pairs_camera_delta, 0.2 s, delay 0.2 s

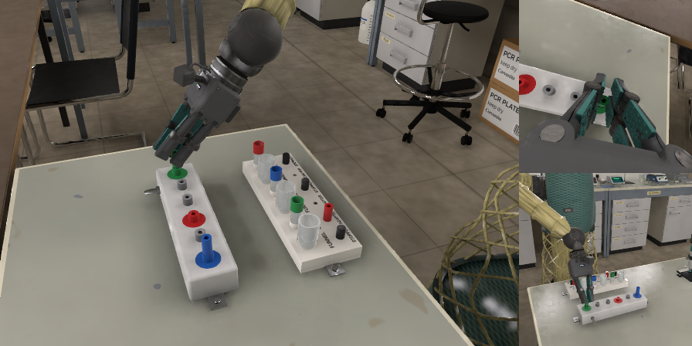R -149 -40 761, -61 75 26, -34 -54 77, 12. Camera 497, 1 -82 -57

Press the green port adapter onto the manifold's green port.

position x=-3 y=+19 z=+11 rotation rx=-0.1 ry=+0.2 rz=-0.3 grip=-12
